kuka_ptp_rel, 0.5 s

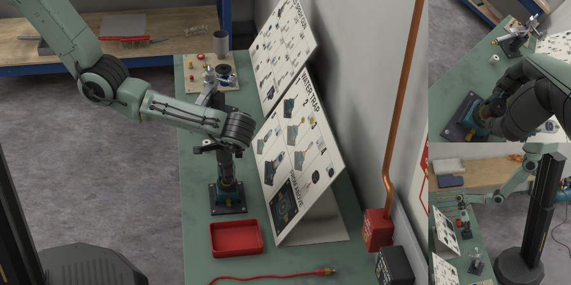R joints 34 26 59 34 -101 -115, 537 -182 115, 1 0 -100, 13 99 0, 41, tips 20 26 148, 31 85 150, 8 85 150, -13 51 68. Torso joints 825. Camera 261 -1350 1226, 16 75 -65, 97 -23 -3

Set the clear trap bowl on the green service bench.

PTP_REL {A1 -6.30, A2 11.55, A3 -20.06, A4 -14.26, A5 -6.48, A6 -33.55}
GRIP(25.8)
